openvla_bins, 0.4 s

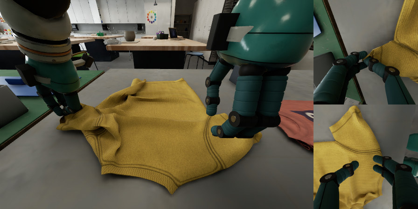R 104 21 176, 0 82 57, -1 57 -82, 30, tips 0 -24 146, 12 24 147, -12 23 146. L -232 12 266, -39 65 65, 84 55 -4, 0, tips 0 3 145, 12 -5 148, -12 -1 145. Base. Head 0 35. Camera 198, 0 -82 -57

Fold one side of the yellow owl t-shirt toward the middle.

123 143 135 128 128 128 61 128 128 128 128 128 128 128 128 128 125 126 126 128 128 128 37 128 164 142 128 93 138 128 99 136 128 128 128 128 128
